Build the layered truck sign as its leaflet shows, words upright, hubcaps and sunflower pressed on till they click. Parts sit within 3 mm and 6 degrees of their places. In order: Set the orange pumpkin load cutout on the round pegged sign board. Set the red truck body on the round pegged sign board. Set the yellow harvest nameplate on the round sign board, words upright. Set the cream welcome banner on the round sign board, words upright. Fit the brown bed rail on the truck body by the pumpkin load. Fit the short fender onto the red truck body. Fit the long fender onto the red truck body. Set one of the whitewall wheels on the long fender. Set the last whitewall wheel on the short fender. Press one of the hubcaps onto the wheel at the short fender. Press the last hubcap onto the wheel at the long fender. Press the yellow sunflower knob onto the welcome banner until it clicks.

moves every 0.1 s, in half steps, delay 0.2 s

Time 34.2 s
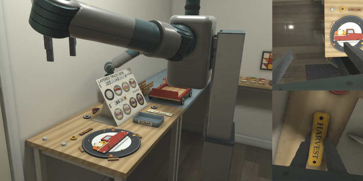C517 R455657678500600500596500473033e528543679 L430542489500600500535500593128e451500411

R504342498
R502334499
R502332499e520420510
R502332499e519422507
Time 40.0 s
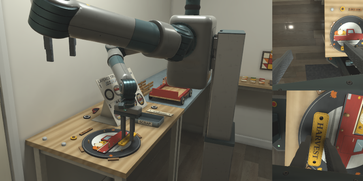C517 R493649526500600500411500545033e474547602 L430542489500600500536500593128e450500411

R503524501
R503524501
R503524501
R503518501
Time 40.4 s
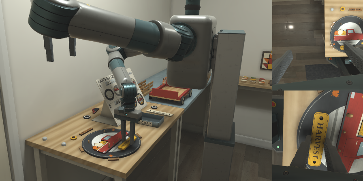C517 R493653526500600500411500545033e475551602 L430542489500600500536500593128e450500411

hold
hold
hold
hold
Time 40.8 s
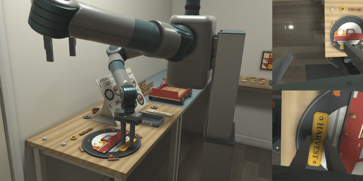C517 R493656526500600500411500545033e475553601 L430542489500600500535500593128e450500411

R503498501500500500521
hold
hold
hold
R503478501
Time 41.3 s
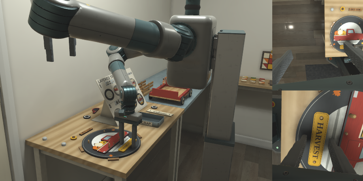C517 R493656526500600500411500545054e475553601 L430542489500600500536500593128e450500411

R501442502
R506420513500504500500
R513426533500512500500
R525448563500524500500
R537468598500538500500
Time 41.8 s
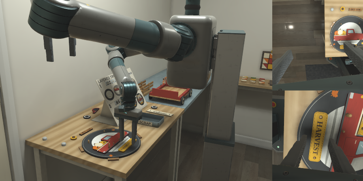C517 R493650527500600500411500546054e474548602 L430542489500600500536500593128e450500411

R544482623500546500500
R552492639500554500500
R555496646502556499500
R557498650502558499500
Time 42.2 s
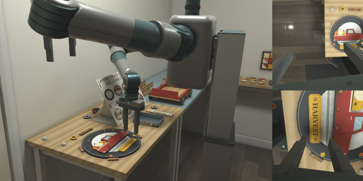C517 R497643540500600499420500561054e477545617 L430542489500600500536500593128e450500411

R557498650502558499500
R557500650500558500500
R558500652500558500500e632488659
R558500652499558498500
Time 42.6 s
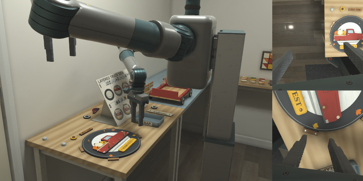C517 R505642564500600500444500583054e489547642 L430542489500600500535500593128e450500411

R558500652502558499500
R557500650502560499500
R557500650502560499500
R557498650500560500500e701454600
